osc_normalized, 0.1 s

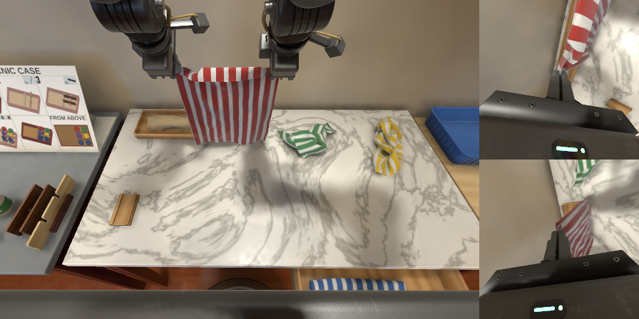R 589 -83 1175, 58 -1 -81, -81 1 -58, 2. L 593 149 1176, 59 -1 -81, -81 1 -59, 2. Base. Head 0 54. Camera 123 0 1462, 58 0 -81, 0 -100 0

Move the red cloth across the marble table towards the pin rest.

[-0.040, 0.000, -0.054, 0.001, 0.021, 0.000, 1.00, -0.042, 0.003, -0.050, 0.001, 0.022, -0.001, 1.00, 0.000, 0.000, 0.000, 0.000, 0.000]
